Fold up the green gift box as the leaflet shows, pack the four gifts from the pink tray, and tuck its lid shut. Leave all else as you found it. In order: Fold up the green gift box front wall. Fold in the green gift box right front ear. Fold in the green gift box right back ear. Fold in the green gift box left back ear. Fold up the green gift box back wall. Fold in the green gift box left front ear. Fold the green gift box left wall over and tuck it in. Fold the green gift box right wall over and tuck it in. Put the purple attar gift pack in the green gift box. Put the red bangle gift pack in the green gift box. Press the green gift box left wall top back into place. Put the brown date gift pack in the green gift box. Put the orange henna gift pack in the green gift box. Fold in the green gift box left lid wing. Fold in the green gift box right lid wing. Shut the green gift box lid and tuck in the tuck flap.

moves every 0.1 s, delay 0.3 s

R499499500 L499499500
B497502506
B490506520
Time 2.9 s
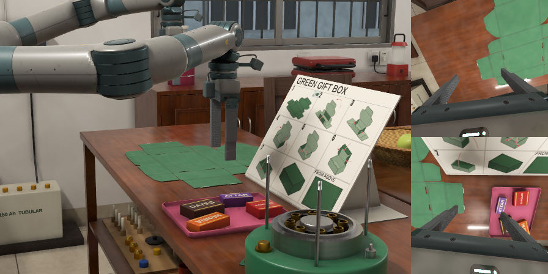C511 R511579604500600500522500402128e461523535 L474554744500600500522500402128e397498778

B483511534
B480513538
B484510529
hold
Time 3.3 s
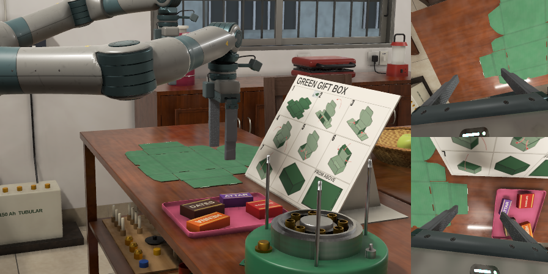C511 R508580614499600500527500404128e462523544 L465555753499600501527501404128e385498783

hold
hold
hold
hold
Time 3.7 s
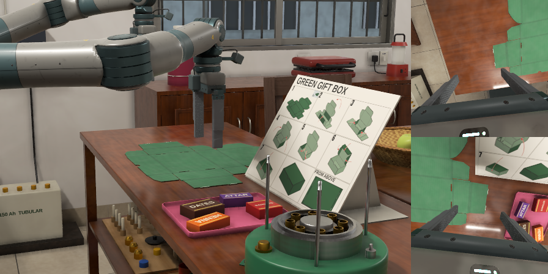C511 R504580625500600500532500405128e462523552 L453555761500600500532500405128e372498787

hold
hold
hold
R497501501500498500500 L503502494
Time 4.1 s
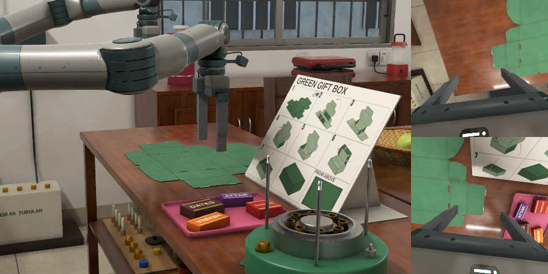C511 R504579626500600500532500405128e462523552 L453554762500600500532500405128e372498787

R492501504500495500496 L505505488499500501495
R486502508500491500500 L511510476498500502500
R482503511500488500494 L517516465496500503488
R476506515500483500500 L524522452495500504500
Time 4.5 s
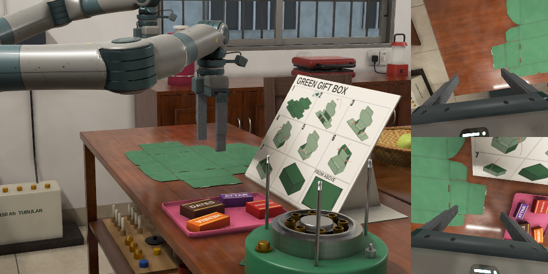C511 R503580626500600500534500406124e462523552 L454555760500600500532500405123e373498786

R470508519500478500489 L529527442494500505482e546514470
R461510525500472500500 L532530435494499505500e550515464
R455512529500468500483 L534531433493499505481e552517459
R449513533500464500500 L533532432493499505500e551520456
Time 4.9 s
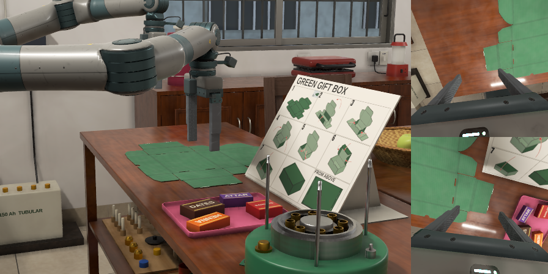C511 R497581630500600500549500413107e462524553 L461561747495600495532497405093e384501780

R447514534500462501483 L534532432493500505482e550523452
R445514536500461501500 L534532432493500505500e550525447
R444514536500461501482 L534532432493500505482e548528443
R444514536501460501500 L534531432493499505500e544529439
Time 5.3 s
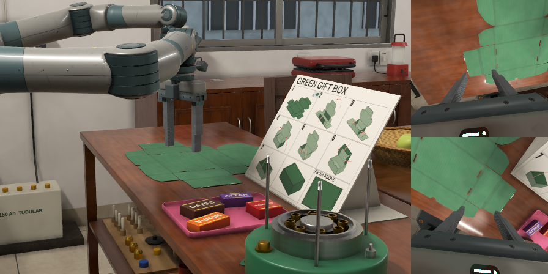C511 R482586640501600499578499437073e464526558 L472572726489599488533492406055e400507767

R445514536501460501483 L534532432493499504481e543532434
R446514535501461501500 L533532434493499504500e541534428
R447514534500463500484 L532534438494500504482e535534422
R452513531500466500500 L527539453496500503500e527534428
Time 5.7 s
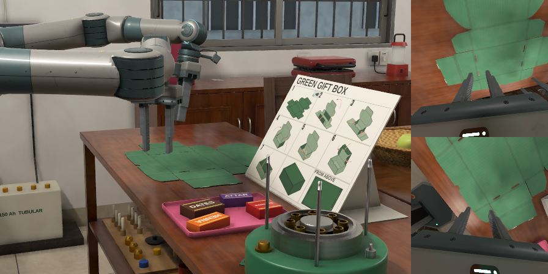C511 R465590652500600500597500477038e466529567 L483582704482596480534487407018e415515748

R457511527500470500488 L520543468497500501500
R466508522500476500500 L512540484
R473505518500482501491 L506533493
R479504513500486501500 L501525498
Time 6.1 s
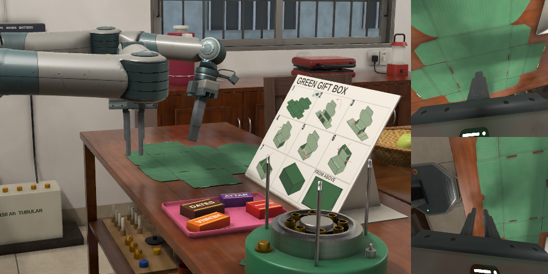C511 R449595662500600500599500516009e467532580 L493594687478594475535483408000e424526726

R484503510500490501500 L499519499
R490502506500494500500 L498512500
hold
hold
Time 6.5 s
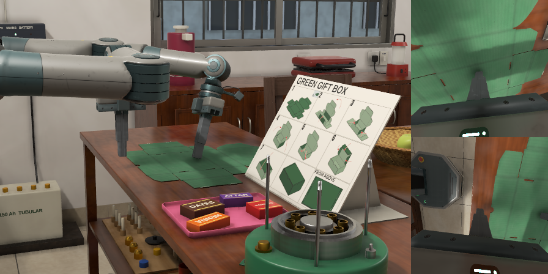C511 R442597667500600500594500533000e467533587 L494603685478594474535482408000e426532722

hold
hold
hold
L495507502
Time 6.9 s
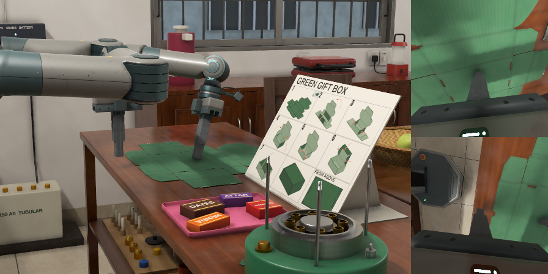C511 R440597668500600500593500536000e467534588 L494603685479594474535482408000e426532721

L492506505
L486505510
L479505515
L474505519
L473505520
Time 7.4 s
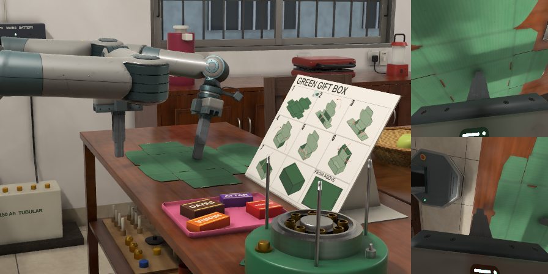C511 R441597668500600500594500535000e467534588 L493603686480594473535482408000e425531725

L476506518e488499530
L479506515
L485506511
L489506508501500502500
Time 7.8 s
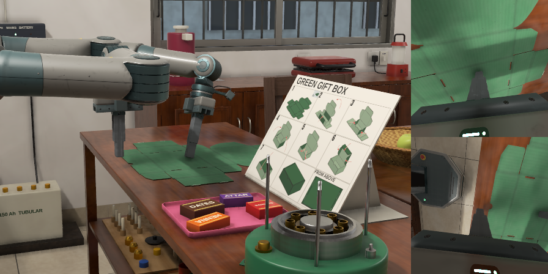C511 R441597668500600500593500535000e467534588 L487603691480594473535481408000e420530738

hold
L495505503
hold
hold
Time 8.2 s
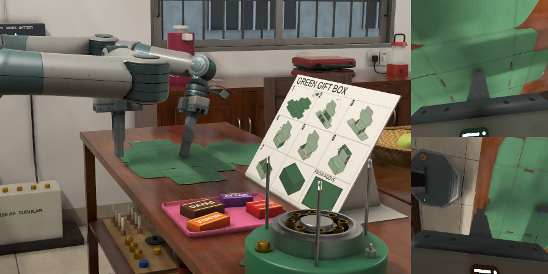C511 R441597668500600500593500535000e467534588 L484603693480594473535481408000e419529742

R500504500 L496507502
R501509500501500500500 L497509501
R502516500 L498510501
R503519500 L498512500
R502519500
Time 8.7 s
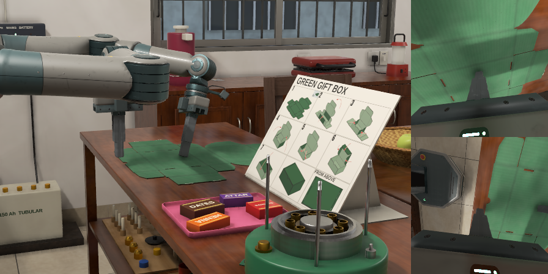C511 R441599668500600500593500536000e467534588 L484603693480594473535482408000e419529741

R502516501
R504511502
R507506503
R509502503
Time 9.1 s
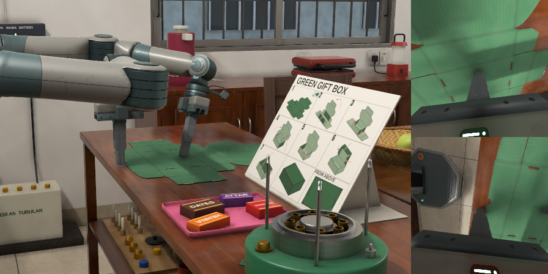C511 R441604668500600500594500535000e466538587 L484603693479594474535482408000e419530740

R511501504
R509498503500500499500
R506495502501500497500
R506490502504500491500
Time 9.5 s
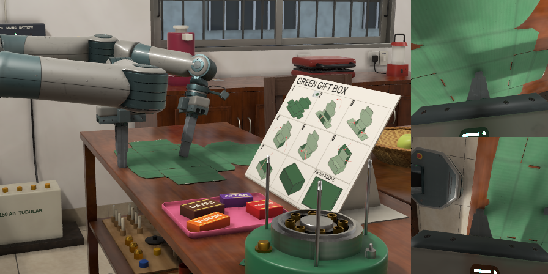C511 R443605668500600500594500535000e466539587 L484603693479594474535482408000e419530740

R505486503506500486500
R506484503508500482500
R508482504508500480500e501482502
R512481505508500479500
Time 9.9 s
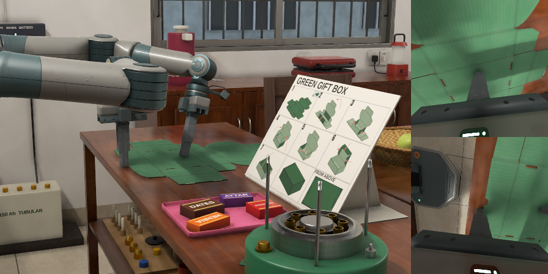C511 R444603669505600502593494536000e466537587 L485603693480594474535482408000e419530740

R519479508508501479500
R529479512508500480500
R540481516508500481500
R549483520508500482500
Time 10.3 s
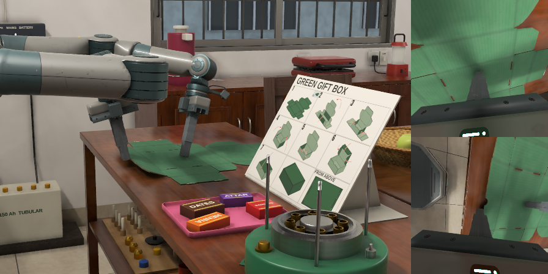C511 R446598669526596510590472534000e467532587 L485603694480594474535482408000e419530740

R552489520507501482500
R550495519507501482500
R548504518506501483500
R543514516506500486500
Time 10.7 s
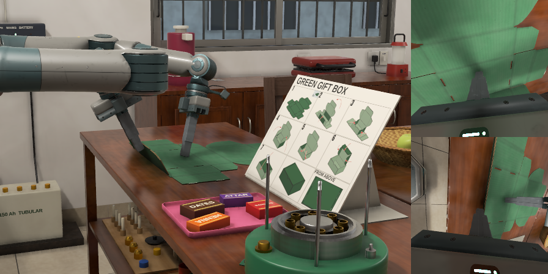C511 R459593675544588517582453531000e467529587 L485603694480595474535482408000e419530740

R536521513504500489500
R526523509503500493500
R518520506
R516519504
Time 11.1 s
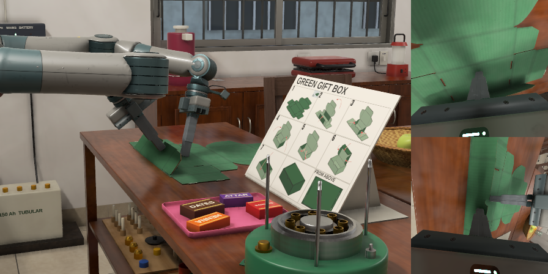C511 R472596680557579522574439528000e467533587 L485603694480595474535482408000e419530740

R514516503e499508501
R511510502500501499500e500502500
R507503501
R498492498499501501500
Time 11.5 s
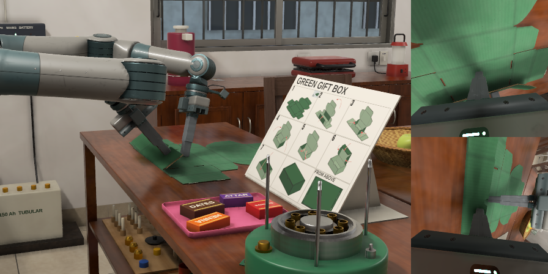C511 R474598680559577524572436527000e466536587 L485603694481595475535482408000e419530740

R488483494498501504500
R475478489497500508500
R463480484496500511500
R456490479494500515500
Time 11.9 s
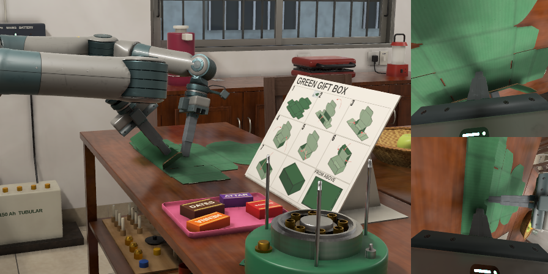C511 R473596680558579522574438528000e467533588 L485603694480595474535482408000e419530740

R454500475493500519510
R458506466491500523507e500498482
R462507457490500525516e500499470
R470508450492500521500e499499459
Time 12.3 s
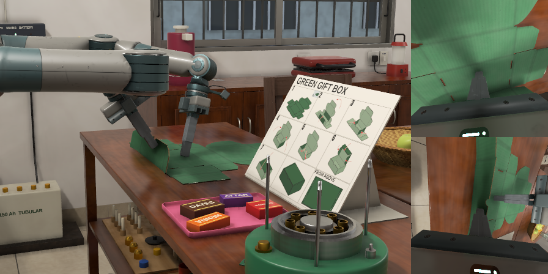C511 R461592674546587518582451531008e467530586 L485603694480594474535482408000e419530740

R476507450494500516540e497504458
R483507458496500510537e497505463
R489505470
R494504483
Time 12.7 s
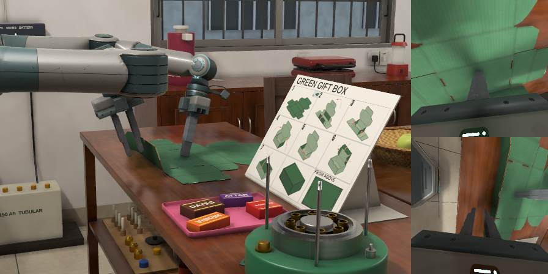C511 R451595660524596510590474534051e467530575 L485603694480594474535482408000e419530741

R497501492
hold
hold
hold
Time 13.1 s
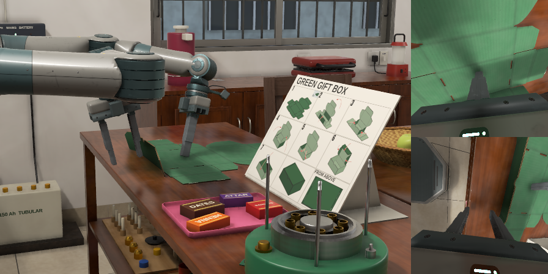C511 R448596652520598508591479535061e466530569 L485603694480595474535482408000e419529741

R504502495
R509505490500499501500
R519510481
R527512476500498500500
R534510476500499500500
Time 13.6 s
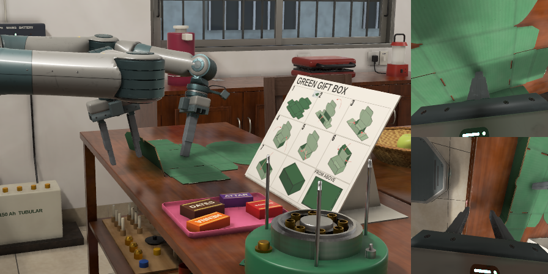C511 R448596652520598508591479535061e465531567 L485603694480595474535482408000e419529741

R538506481
R540502492503500502500
R540500502506500505500
R537498514507500509500
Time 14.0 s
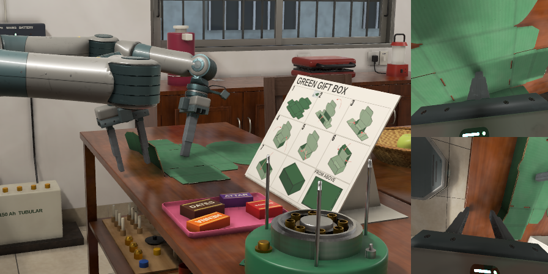C511 R457600645519598508591480536061e463533556 L485603694480595474535482408000e419529741

R532496523507499513500
R523496531504499514500
R514495537500499513500
R504496541497499510500e511497549
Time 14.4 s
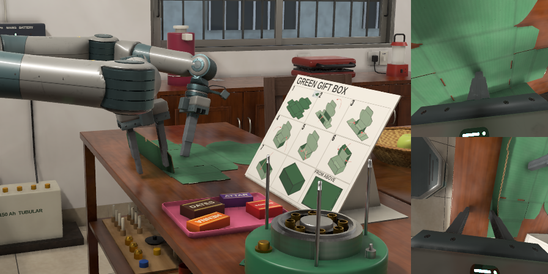C511 R469600645512598513592484535061e462534552 L485603694480595474535482408000e419530741

R497496542495499507489e510495553
R490497539494499503500e508493552
R484499534494499500460
R482499525495500498460
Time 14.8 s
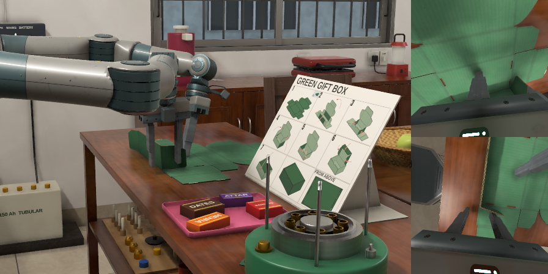C511 R474599657497599513593497536061e465534566 L485603694480595474535483408000e419529741

R483500516497500498479
R489499510
R493499508500499499508
hold
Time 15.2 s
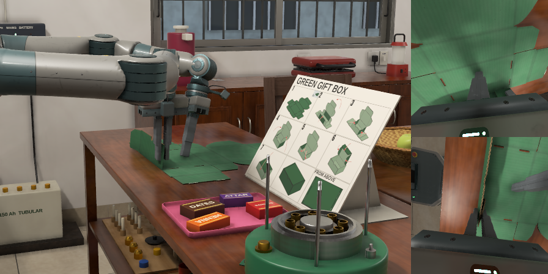C511 R469598666496600506593501537008e467532577 L485603694480595474535483408000e419529741

R498500503500499500500
hold
R501500498
R507500496501500500500
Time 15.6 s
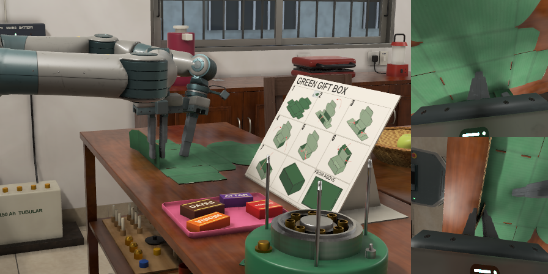C511 R467598668497600506593500537016e467532580 L485603694479594474535483408000e419530740

R513500492502500500512
R517497484503500501500
R518492476505500502529
R515481473505500501500
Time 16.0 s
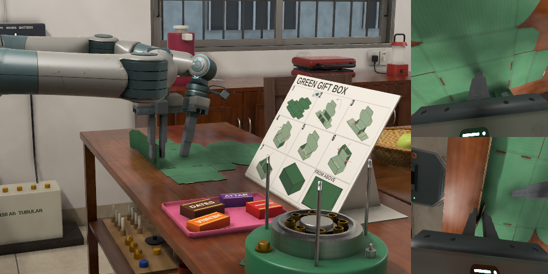C511 R468598668497600507593500537017e467532578 L485603694479594474535483408000e419530740

R512471472505501499506 L497512497500500500500
R509462474504503498500 L497513497502499497500
R512458476502507498500e495476473 L498513497504499493500
R522469478500519501500 L498514497507497487500
